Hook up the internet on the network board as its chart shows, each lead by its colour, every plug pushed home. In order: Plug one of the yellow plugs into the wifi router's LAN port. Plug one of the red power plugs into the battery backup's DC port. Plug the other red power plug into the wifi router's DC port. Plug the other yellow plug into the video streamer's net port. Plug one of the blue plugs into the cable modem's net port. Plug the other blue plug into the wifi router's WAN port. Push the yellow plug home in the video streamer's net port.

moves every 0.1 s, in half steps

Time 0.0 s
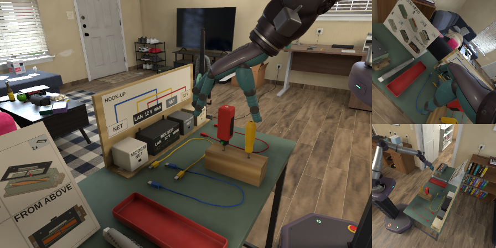C525 R516548359500600500406500533096t515488623i521606624m504606625r487607622l472604602e621461378

R502498502
B500502499
B501508497
B502516494
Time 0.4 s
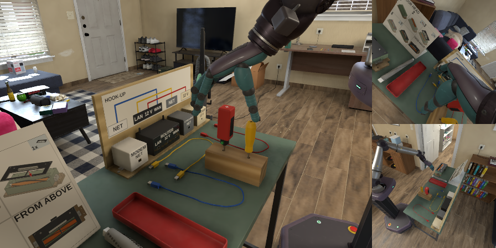C525 R514547359500600500406500534096t515488623i521606624m504606625r487607622l472604602e620461377

B503525491
B504533488
B505539485
B506545483
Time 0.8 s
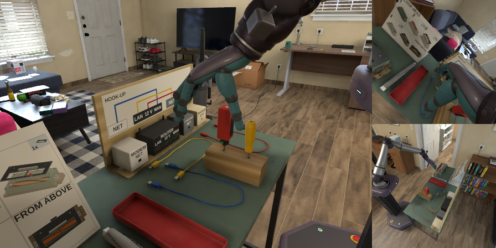C525 R504548351500600500407500538096t515488623i521606624m504606625r487607622l472604602e612461366

B506550482
B507554480
B508557478
B508559477
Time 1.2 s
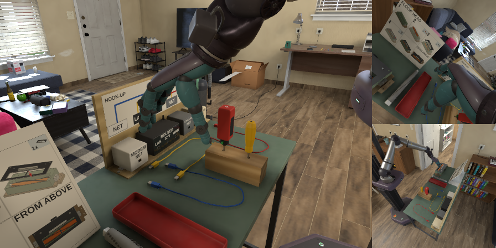C525 R488548340500600500410500543096t515488623i521606624m504606625r487607622l472604602e597461349

B508560477
B508561478
B507560478
B507557479
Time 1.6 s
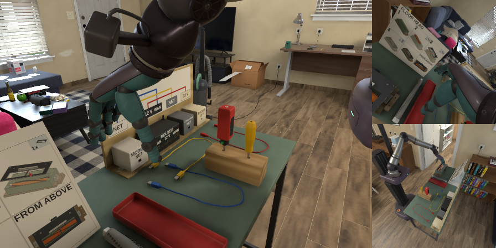C525 R472548329500600500413500549096t515488623i521606624m504606625r487607622l472604602e579461330

B507553480
B506549481
B505544483
B505537486
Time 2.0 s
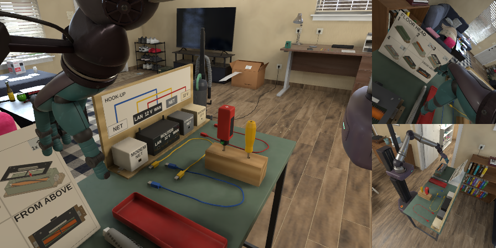C525 R455548320500600500416500554096t515488623i521606624m504606625r487607622l472604602e563460315

B504530489
B503523491
B502516494
B501508497
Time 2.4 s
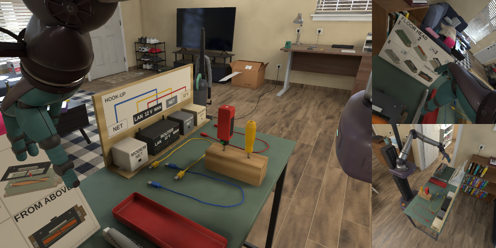C525 R448548317500600500417500556096t515488623i521606624m504606625r487607622l472604602e555460309

hold
hold
hold
hold
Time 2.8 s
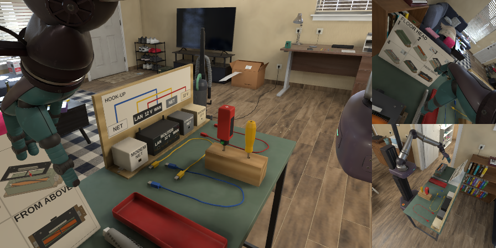C525 R449548318500600500417500556096t515488623i521606624m504606625r487607622l472604602e555460308

hold
hold
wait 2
Rr500497501
Ri501500500m501500500r500476499l501488505
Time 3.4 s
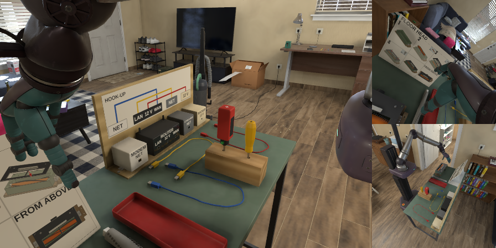C525 R448548317500600500417500556096t515488623i521606624m504606625r487605622l472604602e555461308

Ri502500500m502500500r501442481l505457504
Ri502500500r502440455l507437480
Rr502462451l505450456
Rl503478458
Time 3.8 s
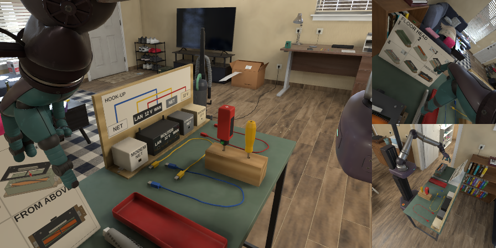C525 R448548317500600500417500556096t515488623i523606624m506606625r489540576l478537575e555461308

Rr501499489
Rr501500497
R504502506500502500500t500508501i501489501m500492500r501501495l500501496
R508508521500508502500t500512501i501485501m500488500
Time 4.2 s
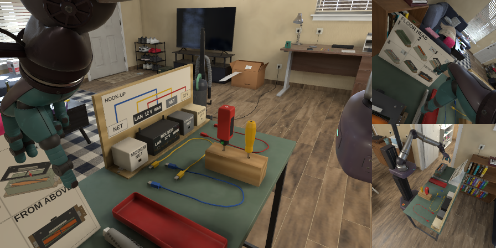C525 R449548318500600500418500557093t515492624i524599626m506602625r490540568l479539561e555461308

R511520541500518504500t500513501i500487500m500488500
R517532563498528506500t500512500i500489500m500488500
R520542583499538508500t500513500i500488500m500488500
R524552600501544510500t500513500i500487500m500488500
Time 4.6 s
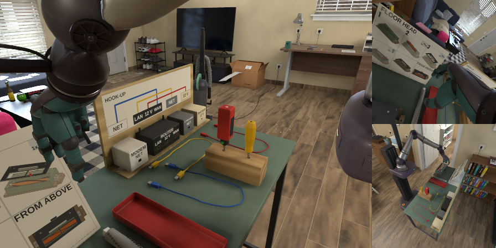C525 R451553328497600500428498569060t515508624i524582625m506586625r491540566l479539560e554462307

R525556610501550512500t500512500i500489500m501488500
R527560616503552512500t500509500i500495500m501490500
R527560618503554514500t500502500i500497500m500495500
R529560620505554512500t500502500m500497500
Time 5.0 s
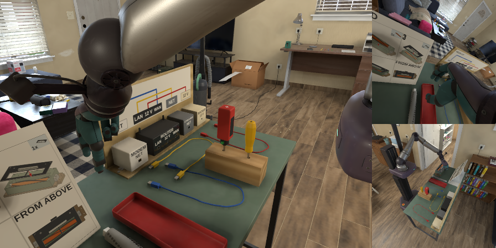C525 R454563346490600503451493587042t515518624i524574625m506575625r491540566l479539560e551470303

R527560618505554512500t500504499i500496499m500497499l500500499
R527560618507552512500t500501500i500499500m500499500
R527562616507552512500t500508499i499496500m500496499r500500499
R527562618507552510500t500500501i500501500m500500501
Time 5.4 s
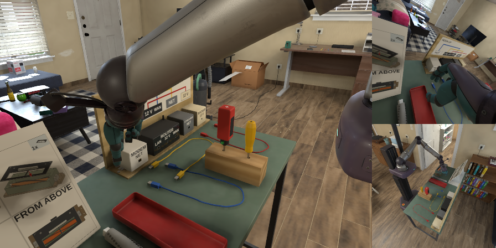C525 R458574366486599509479488597034t515522624i523571625m506572625r491540566l478539559e544481301

R527562616509554509500r499500500
R527562618509554509500t500497500
R527562616511554507500t500499500m500501500
R527560616511554507500
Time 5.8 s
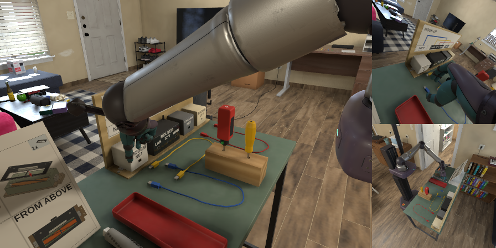C525 R462584385486597518510483598038t515520624i524573625m507573626r490540566l478539559e534494303

R527562616511552507500
R525562616511552507500
R525562616510552505500
R525562616510554505500
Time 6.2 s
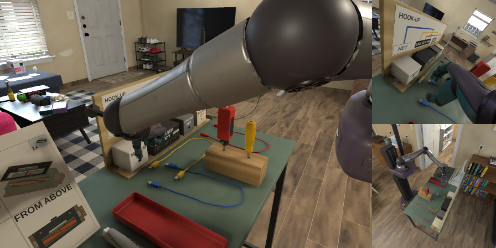C525 R465594404489595528538478590038t515520625i524573625m507574626r490540566l478539559e524508312

R525562616512554503500
R525562614512552503500
R522560609510548501500
R522554599508540501500
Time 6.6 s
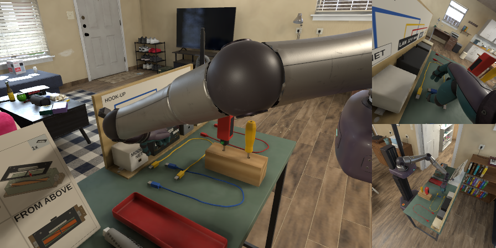C525 R469604423497593536562473573038t515520625i524573625m507574626r490540566l478539559e517523329

R521548589506530500500
R518542575
R517534565
R514526551
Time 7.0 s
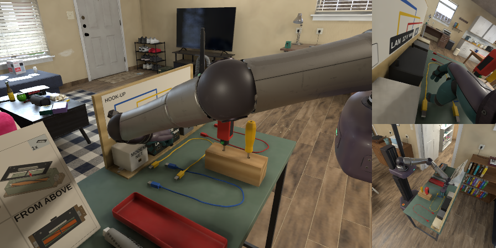C525 R471611435502593538569472566038t515520625i524573625m507574626r490540566l478539559e514531343

R511518537
R506510524500500502500
hold
hold
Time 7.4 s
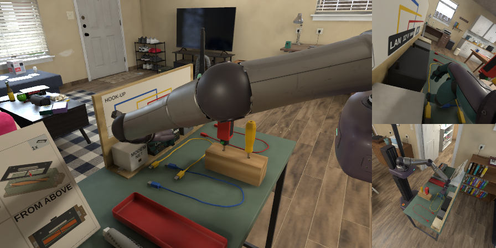C525 R472613439501593538570472566038t515520625i524573625m507574626r490540566l478539559e514533347

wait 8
R504498500
R506496502
hold
hold
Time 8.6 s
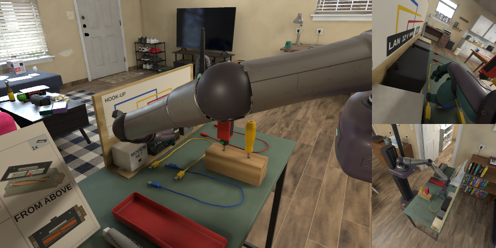C525 R472613439501593538570472566038t515520625i524573625m507574626r490540566l478539559e514533347

R502498500
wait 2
R498510496
R494522494
R491534493
R494538494
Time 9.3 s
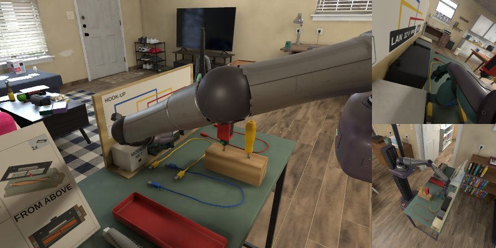C525 R471616438501592538570472566038t515520625i524573625m507574626r490540566l478539559e514535348

R496534494
R500528498
R502516496502500500500
R505508492
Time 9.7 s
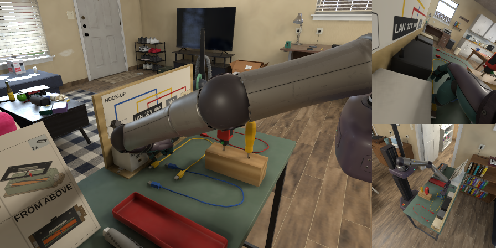C525 R471621438501592538570472566038t515520625i524573625m507574626r490540566l478539559e515539351

R509502481504500498500
R512498475504502498500
R515498467504502496500
R517498461504502496500
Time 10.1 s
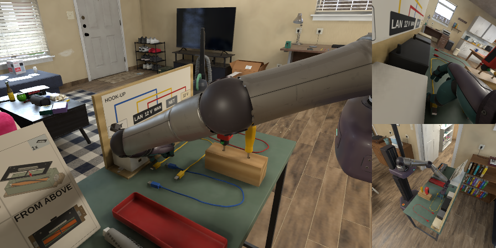C525 R472621434503592540570469565038t515520625i524573625m507574626r490540566l478539559e515540347

R519496456506502496500
R519496456506502496500
R517496459506502496500
R515498465506502496500
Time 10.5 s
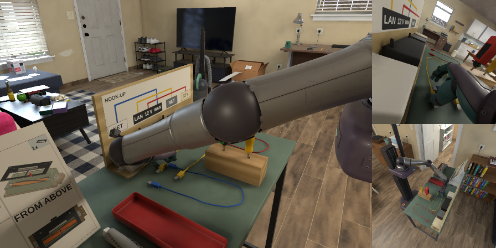C525 R474621427505590543569466563038t515520625i524573625m507574626r490540566l478539559e516540340

R512498477
hold
hold
hold
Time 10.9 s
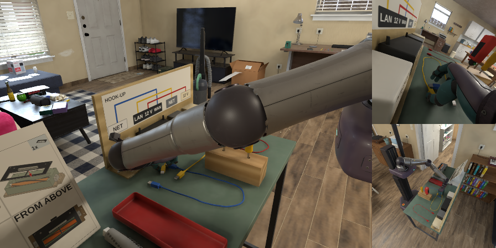C525 R476620424507589544569464562038t515520625i524573625m507574626r490540566l478539559e517540338

hold
R500490500
R500482502498500498500
R500474502498494500500
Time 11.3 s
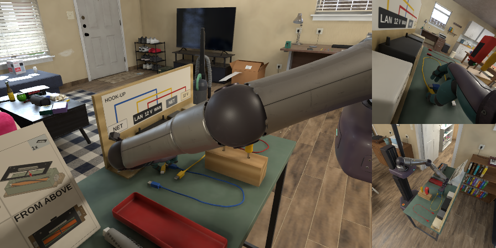C525 R475619424507589544569464562038t515520625i524573625m507574626r490540566l478539559e517539338

R502472502496486500500e503480466
R504478500494472502500
R504482502492458503500
R506486502490444503500
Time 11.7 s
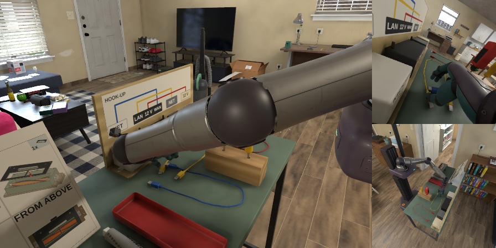C525 R475616424501591542561466572038t515520625i524573625m507574626r490540566l478539559e518535330

R506486504488434503500
R508486503486424501500
R506484504486420501500
R508486503486416499500
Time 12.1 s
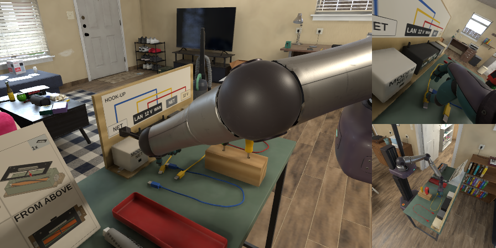C525 R475614425486594532528473592038t515520625i524573625m507574626r490540566l478539559e520526321

R506486502486416497500
R506486502486416495500
R504486502486416495500
R502488500485414493500e477406612
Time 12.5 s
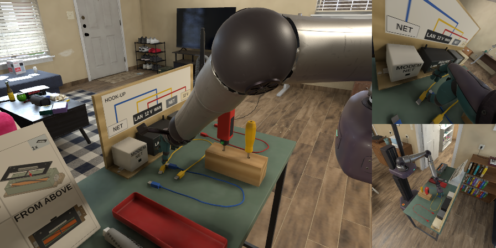C525 R475613425477596515483481597038t515520625i524573625m507574626r490540566l478539559e517512328

R500488498487414493500e483412622
R500488496487414491500e490426627
R498490496489416489500e498438627
R498492496489416489500e501456620
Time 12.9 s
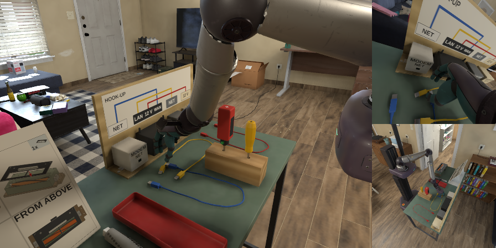C525 R475611424480598499439488579038t515520625i524573625m507574626r490540566l478539559e515499347

R498496494491416487500
R498498496493422487500
R498500496495428488500e504502572
R500502498497438490500
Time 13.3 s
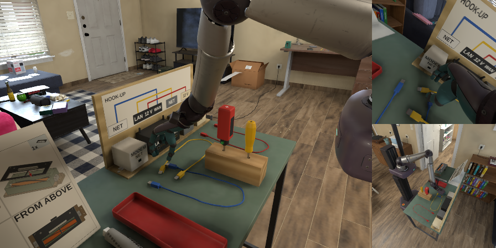C525 R474611422490599488411496545038t515520625i524573625m507574626r490540566l478539559e515495362

R502502500499448492500
R502502500500466494500
R502500500
hold
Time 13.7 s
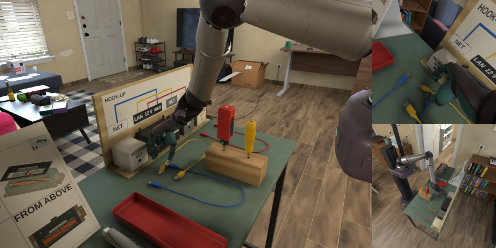C525 R475612422497599486403500523038t515520625i524573625m507574626r490540566l478539559e516497367

hold
hold
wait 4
R500516502498498500500
R500534504496496502500
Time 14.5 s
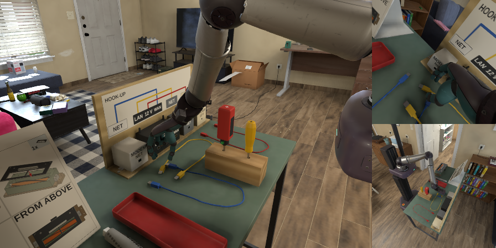C525 R474612422497599486403500522038t515520625i524573625m507574626r490540566l478539559e515498367

R500548504
R500550504496498502500
R500544504
R500534502
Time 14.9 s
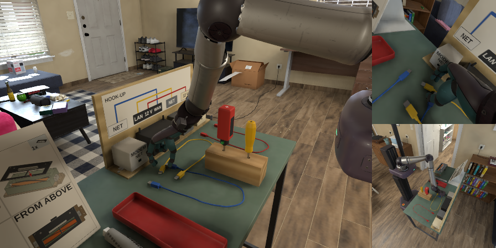C525 R474620422497599484402500521038t515520625i524573625m507574626r490540566l478539559e515504371

R502522502
hold
hold
hold
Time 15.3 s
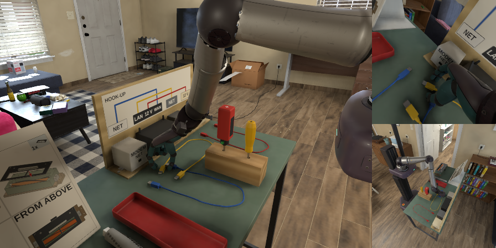C525 R474623422496599484402500521038t515520625i524573625m507574625r490540566l478539559e515506372

hold
hold
hold
hold
hold
R504504500m499500500
R504506500
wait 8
Rm500500502
hold
Rm500501502
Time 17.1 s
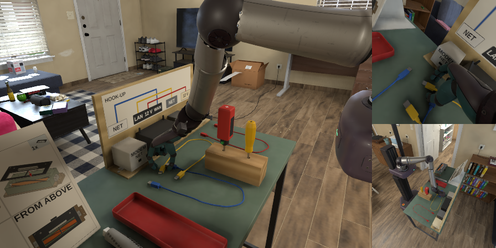C525 R474623422496599484402499521038t515520625i524573625m506573625r490540566l478539559e515506372

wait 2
R504502502t500506500i500496501m500495501
R502500502498502498500m500495500
Ri500496500m500494500
R504502502t500505500i500494500m500493500
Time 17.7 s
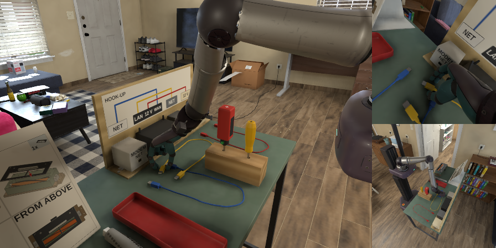C525 R474623423496599483402500521028t515526625i524569626m507569625r490540566l478539559e515506372

R504502502500502500500t500505500i500494500m500494500
Rt500505500i500495500m500494500
R504502500t500505500i500494500m499494500
Rt500505500i500494500m499494500
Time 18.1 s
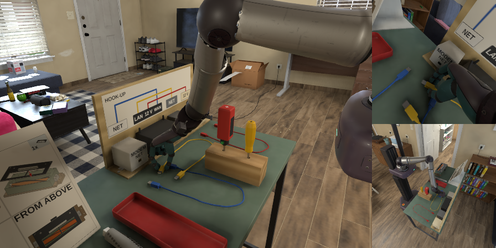C525 R474623423496599484402499522014t515532625i524561626m506562625r490540566l478539559e515506372

Rt500505500i500494500m500495500
Rt500503500i500495500m500495500
Rt500504499i499497499m500499499
Rt501511496i499494497m500496498r500500498l501500499
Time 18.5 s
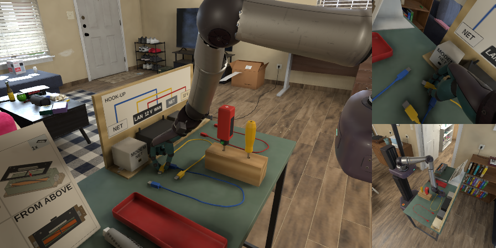C525 R474623423496599484402499522011t515533625i524559626m506559625r490540566l478539559e515506372

Rt501518494i498492497m499494497r500500497l501500497
Rt502518493i498491496m499492496
Ri498490497r500500497l501501497
Rt502517494m500492497r500500497
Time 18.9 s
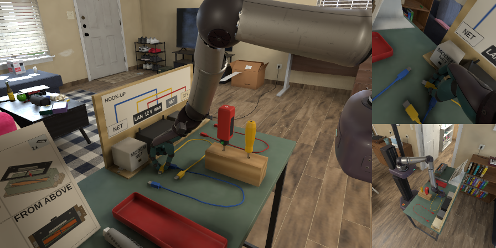C525 R474623423496599484402500522009t515535624i524558626m506559625r490540562l479540556e515506372

R504494500t502515495i499491497m500493498l501501498
R504482500500504500500t502517494i498490496m500492497r500500497l500500498e499492490
R504474500500512500500t502515495i498492497m500493497l500500498
R504470502500526500500t502512497i498493498m500494498r500501497l500500498
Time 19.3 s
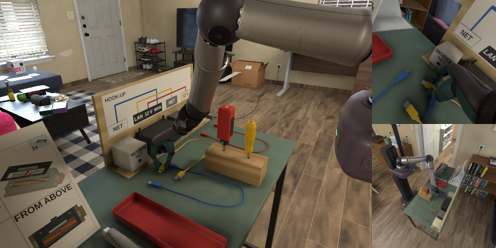C525 R474620423495599484403500526009t515535624i524558626m507559625r490540559l479540553e515505371

R506468502500542500500l500501498
R508468501500556500500t502513496r500501498
R508464499500568500500r500501498l500501499e504454446
R510460501500576500500e507450437
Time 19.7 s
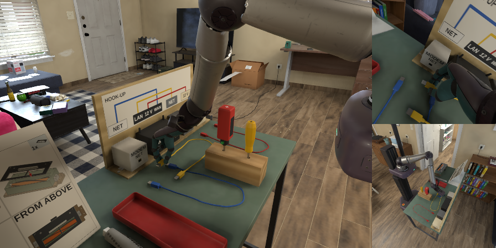C525 R475615423491599486416500554009t515534625i524558626m507559626r490541557l478541551e515498365

R512458501500582500500m499494497r500501499l500501499e509454435
R518460503500584502500t502515495i499492497m499493497r500502499
R524466504500584500500t502517494i499491496m499492496
R533476508500586500500
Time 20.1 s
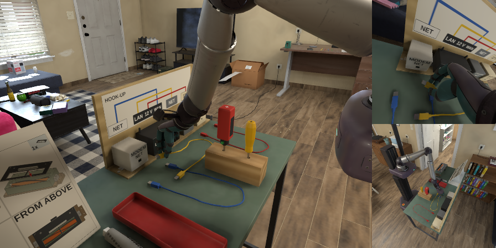C525 R477609424484598491449500586009t515534624i524558625m506559625r490543556l478542551e517491355

R537488511500586500500t502518494
R541500511500586500500i498491497
R541506513502586500500
R541512511502586500500
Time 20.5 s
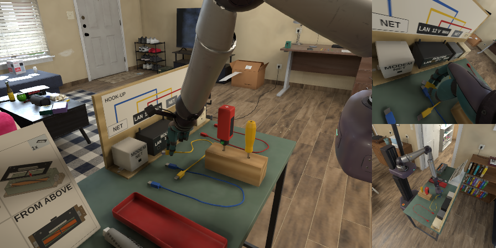C525 R483609426482598500495499600009t515535624i524558625m506559625r490543556l478542551e517490348

R539514511502582500500
R537516511500580500500e492526501
R533514510500572500500e491524515
R529512510500564500500e491522519
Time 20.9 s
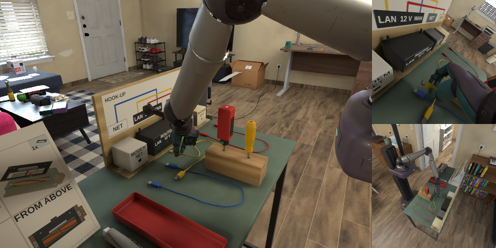C525 R488612428483598508538499592009t515535624i524558626m506559625r490543556l478542551e516494346

R527510508500550498500t502515495i498492497m500493497
R525508508500534498500t501512496i498493498m500495497
R521508506500520500500
R514504505500510500500
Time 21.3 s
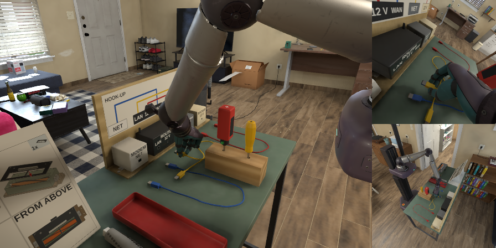C525 R492613430486598511555499583009t515534624i524558626m506559625r490543556l478542551e515497348

hold
hold
hold
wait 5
R489502509500502500500
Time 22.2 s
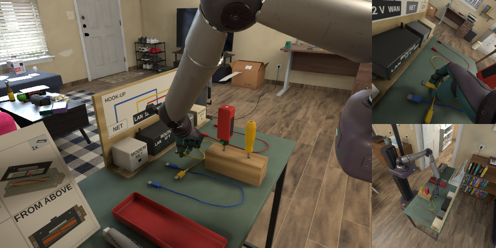C525 R492613430486598511556499583009t515534624i524558626m506559625r490543556l478542551e515497349

R475506518498504500500
R460510529498506500500
R451510536496506500500
R449508536498506500500
